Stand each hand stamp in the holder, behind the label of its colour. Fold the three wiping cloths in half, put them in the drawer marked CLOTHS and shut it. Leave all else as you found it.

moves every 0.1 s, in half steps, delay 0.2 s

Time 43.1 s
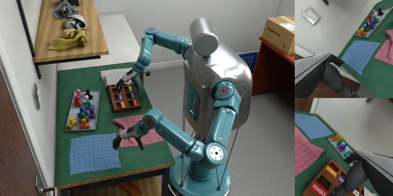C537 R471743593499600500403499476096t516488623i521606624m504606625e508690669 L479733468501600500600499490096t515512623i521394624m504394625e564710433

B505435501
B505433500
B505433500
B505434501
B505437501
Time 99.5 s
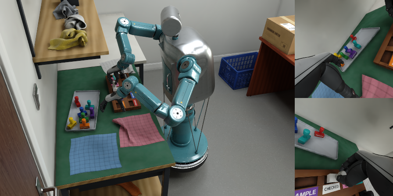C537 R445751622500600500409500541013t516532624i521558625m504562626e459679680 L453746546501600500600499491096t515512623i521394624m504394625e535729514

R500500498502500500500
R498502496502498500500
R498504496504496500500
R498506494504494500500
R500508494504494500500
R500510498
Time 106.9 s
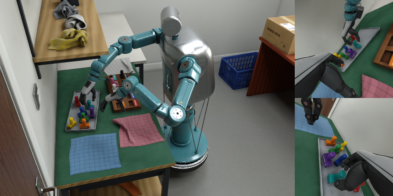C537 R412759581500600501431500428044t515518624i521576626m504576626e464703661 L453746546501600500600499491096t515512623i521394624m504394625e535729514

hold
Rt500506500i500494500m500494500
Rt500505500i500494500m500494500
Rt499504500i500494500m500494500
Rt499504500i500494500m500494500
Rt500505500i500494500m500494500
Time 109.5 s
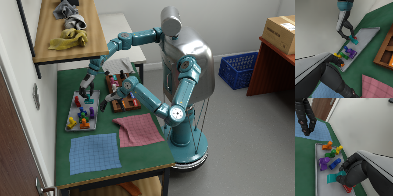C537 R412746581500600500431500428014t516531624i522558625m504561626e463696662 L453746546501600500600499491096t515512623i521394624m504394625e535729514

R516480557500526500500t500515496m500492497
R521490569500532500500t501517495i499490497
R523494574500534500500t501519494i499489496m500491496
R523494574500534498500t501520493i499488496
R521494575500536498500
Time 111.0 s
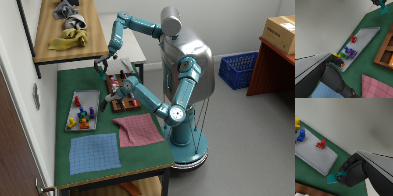C537 R427736633500600499400500504013t515532624i521557625m503561626e459678705 L453746546501600500600499491096t515512623i521394624m504394625e535729514

R521506575502534498500
R521508571502532498500
R521512565500530500500t501516495i500491497e510498533
R516522549500524500500t501514496i500493497m501492497
R510534533502516500500
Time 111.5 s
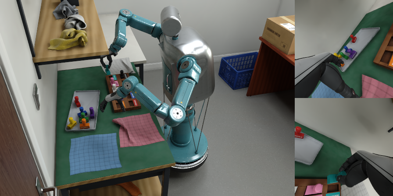C537 R432738652501600500406501534013t515532624i521557625m503561626e461678716 L453746546501600500600499491096t515512623i521394624m504394625e535729514

R505544516502508498500
R500548506
R500542500
R500532500500500500500
R500518500
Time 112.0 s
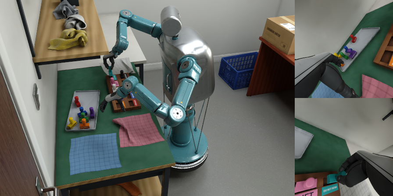C537 R435747660501600500411501547013t515531624i522557625m504561626e461681719 L453746546501600500600499491096t515512623i521394624m504394625e535729514

R500508500
hold
hold
hold
hold
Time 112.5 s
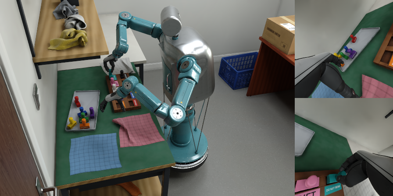C537 R435752660501600500412501547013t515531624i522557625m504561626e460684719 L453746546501600500600499491096t515512623i521394624m504394625e535729514

R500500500502498500500
R500504500502496500500
R500506500502496502500
R502508500502496500500
R502510500502498500500
R500512500
R500512500
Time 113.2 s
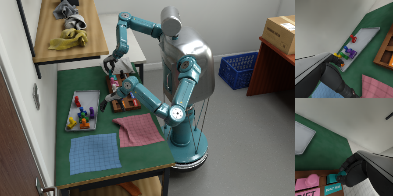C537 R435753660501600501410500544013t515531624i522557625m504561626e460684719 L453746546501600500600499491096t515512623i521394624m504394625e535729514

R500510500
R500508500
R500510500
R500510500
R500510500
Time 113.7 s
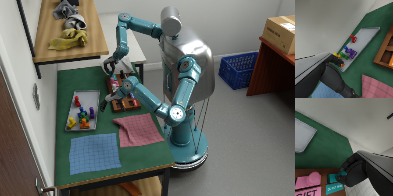C537 R435756660501600502410500544013t515531624i522557625m504561626e460686718 L453746546501600500600499491096t515512623i521394624m504394625e535729514

R500508500
R500500500t501517494i499492497m501491496
Rt501518494i499491497
hold
hold
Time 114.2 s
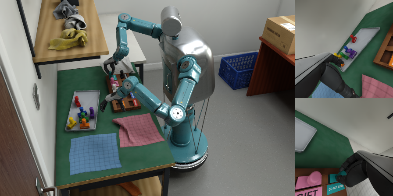C537 R435757660500600502410500544013t515531624i522557625m504561626e459686718 L453746546501600500600499491096t515512623i521394624m504394625e535729514

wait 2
Rt501514496i499493498m501492497
Rt500506499i499497499m500497499
Rt500499500i500501500m500501500
Rt500499500i500501500
Rt500499500i500502500m500502500
Rt500498500i500502500m500502500
Rt500495500i500507500m500506500
Rt500490499i500514499m500510499
Rt500489500i500515500m500512499
Rt500493500
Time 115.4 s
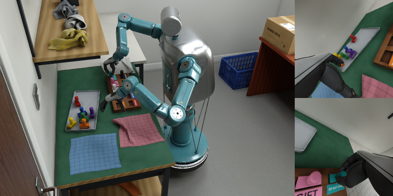C537 R435757660501600502410500544021t515527625i522561625m504565626e459687718 L453746546501600500600499491096t515512623i521394624m504394625e535729514

hold
Rm500501500
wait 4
R500498500 Lt500496501i500505501m500505500
R500496500 L496500502t500490501i500510501m500511500
R500488500 L488500507t500488501i500512501m500512500
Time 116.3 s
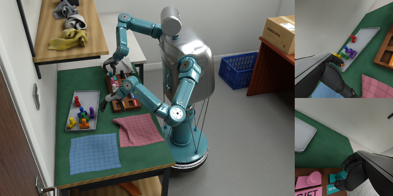C537 R435757660501600502410500544044t515517625i522576625m504577625e459687718 L453746546501600500600499491096t515512623i521394624m504394625e535729514

R500478500 L481500511t500487500i500512500m500512500
R500464502 L469500516t500488500i500511500m500512500
R498454504500498500500 L459500521t500488500i500511500m500512500
R495454516500494500500 L454500525t500487500i500511500m500512500
R490460531500488500500 L452500528t500495500i500502500m500501500
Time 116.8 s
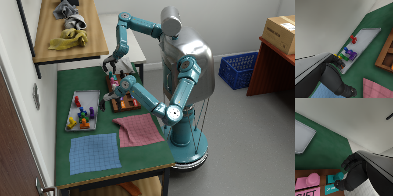C537 R435752660500600502410500544044t515517625i522576625m504577625e460684719 L449746548501600500600499491070t515496624i521412626m504410625e530730517

R486474551500480500500 L452500528t501482498i500510499m500505499
R483484567498472500500 L454500525t500499500i500504500m500504500
R480490580498468500500 L454500525t500495499i500505499m500504499
R478492584500468500500 L454500525t499505500i500499500m500502500
R476492584500466500500 L452502526500502502500t500502500
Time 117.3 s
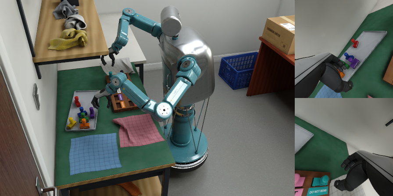C537 R432744670500600501405500530044t515517625i522576625m504577625e467682734 L437746555501600500600499491040t516478624i521425625m504421625e518730524

R476492584500466500500 L452502526
R476494584498468500500 L454502525
R478494580498468500500 L458504523
R481494572500472500500 L463510519
R484496559500480500500 L471514514
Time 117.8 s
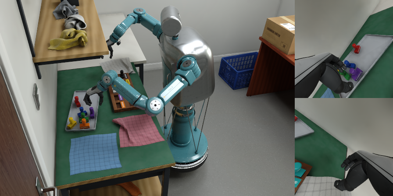C537 R426741692500600500400500501044t515517625i522576625m504577625e486690757 L424746562501600500599499490044t515482624i521424625m504423625e508728533

R489498541500488500500 L483516509
R494500525 L492516505
R497500510502498500500 L498512500
hold
R500500500 L500502500
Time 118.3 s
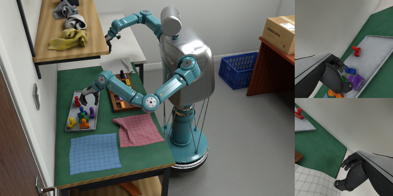C537 R422741706500600500401500485044t515517625i522576625m504577625e497695763 L417750565500600500599500490044t515482624i521424625m504423625e504728537

hold
hold
hold
L500502500
L500506500
L500518500
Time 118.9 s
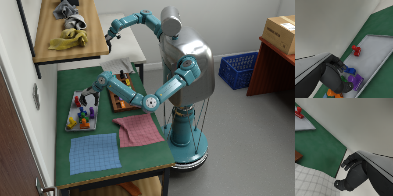C537 R422741707500600500401500484044t515517625i522576625m504577625e497695763 L417750565500600500599500490044t515482624i521424625m504423625e504728537

L500528500
L500534500
L498532500
L500522500
L500512502
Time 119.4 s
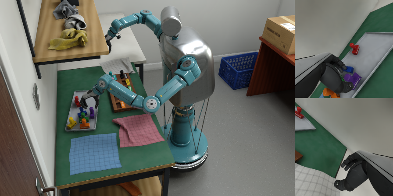C537 R422741707500600500401500484044t515517625i522576625m504577625e497695763 L417756565500600500599500490044t515482624i521424625m504423625e505731538

hold
hold
hold
Lt500496500i500505500m500504500
hold
Lm500504500
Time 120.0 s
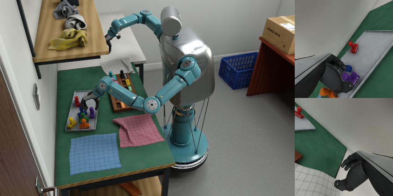C537 R422741707500600500401500484044t515517625i522576625m504577625e497695763 L417759565500600500599500490044t515482624i521424625m504423625e506732538

Lt500497500i500504500m500504500
Lt500497500i500504500m500504500
Li500504500m500504500
Lt500497500i500504500m500504500
Lt499497500i500504500m500504500
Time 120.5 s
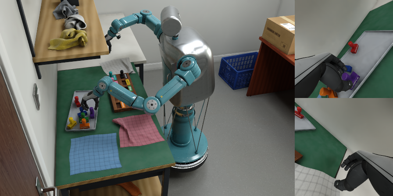C537 R422741707500600500401500484044t515517625i522576625m504577625e497695763 L417759565500600500599500490032t516477624i521431625m504430625e506732538

Lt499497500i500504500m500504500
Lt500497500i500504500m500504500
Lt500496500i500504500m500504500
Li500504500m500504500
Lt500496500i500505500m500504500
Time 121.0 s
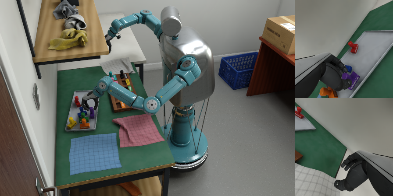C537 R422741707500600500401500484044t515517625i522576625m504577625e497695763 L417759565500600500599500490022t515473624i521437625m504436625e506732538

Lt500501500i500505500m500499500
Lt500499500i500501500m500501500
Lt501492498i500504498m500502499
Lt501485496i500507497m500505498
Lt501487497i500506498
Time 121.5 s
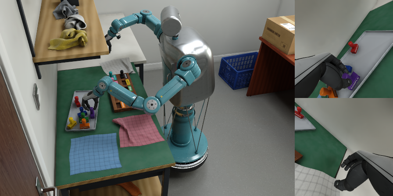C537 R422741707500600500401500484044t515517625i522576625m504577625e497695763 L417759565500600500599500490018t515472624i521442626m504438625e506732538

Lt501487496i499507497
Lm500505498
Li499508497m500506498
hold
hold
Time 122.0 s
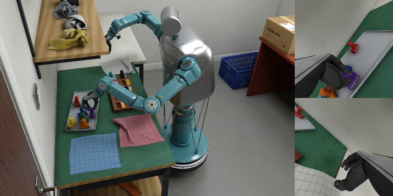C537 R422741707500600500401500484044t515517625i522576625m504577625e497695763 L417759565500600500599500490014t516469624i521442625m504439625e506732538

L500498500
L500496500
L500486500
L500474500
L500460502
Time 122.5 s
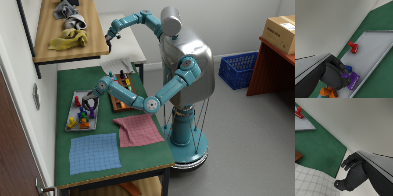C537 R422741707500600500401500484044t515517625i522576625m504577625e497695763 L417758565500600500599500490014t516469624i521442625m503439625e506732538

L504452504
L511452513
L522458524
L535468540500498500500
L546478551500496500500
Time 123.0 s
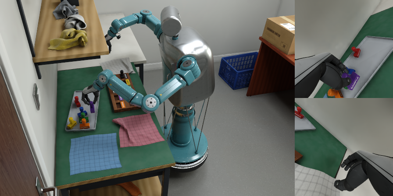C537 R422741707500600500401500484044t515517625i522576625m504577625e497695763 L419747567500600500599500490014t516469624i521442625m503439625e504728538

L552488558500496500500e504508500
L555492564500496500500t500486496i499508497m501507497
L557496564500496498500t500484495i499510497
L557500566502496498500t500482494i499511496m501508497
L557504564502496500500
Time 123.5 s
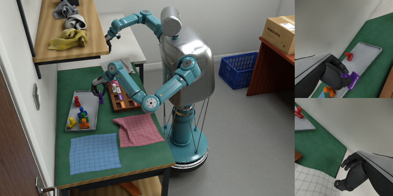C537 R422741707500600500401500484044t515517625i522576625m504577625e497695763 L432743582499600500600501493014t515469624i521442625m504439625e504730538

L555508564500496500500
L553512560500496498500
L548516555
L537524541500498498500
L524528528500498500500t501488497i500506498m500507497
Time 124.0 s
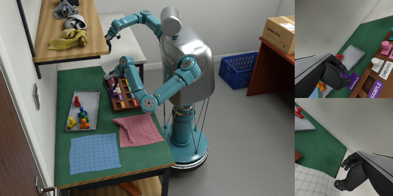C537 R422741707500600500401500484044t515517625i522576625m504577625e497695763 L446745598500600500600500497013t514469624i521443625m504439625e503734544

L511526515
L504522506
L502512500
L500506500
hold
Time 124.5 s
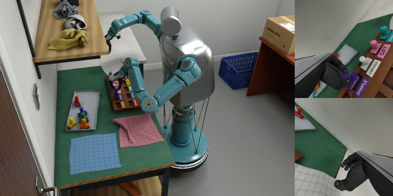C537 R422741707500600500401500484044t515517625i522576625m504577625e497695763 L451751604500600500600500498013t514469624i521443625m503439625e504739547

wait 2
L500500500
L498502502500498498500
L498504502
L498506504500498500500
L498510502500498500500
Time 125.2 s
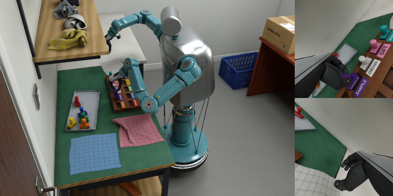C537 R422741707500600500401500484044t515517625i522576625m504577625e497695763 L451752604501600500600499499013t514469624i521443625m503439625e504740547

L500510502
L500510500
L500510500
L500510500
L500510500t502487496m501507497
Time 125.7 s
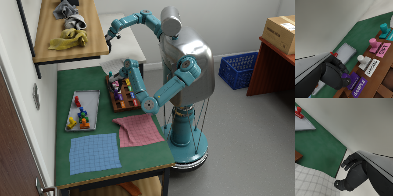C537 R422741707500600500401500484044t515517625i522576625m504577625e497695763 L450754604501600500600499500013t514469624i521443625m503439625e505741548

L500512500
L500512500
L500510500
L500506500
L500500500t501485495i499508497m501507497
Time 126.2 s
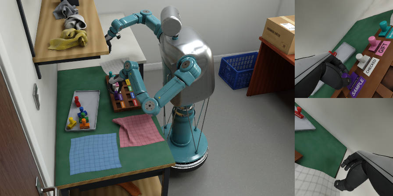C537 R422741707500600500401500484044t515517625i522576625m504577625e497695763 L450757605500600500600500500013t515469624i521443625m504439625e506742547

Lt501483495m501508497
hold
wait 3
Lt501485496m500507497
Lt500493499i500503499m500503499
Lt500501500i500499500m500499500
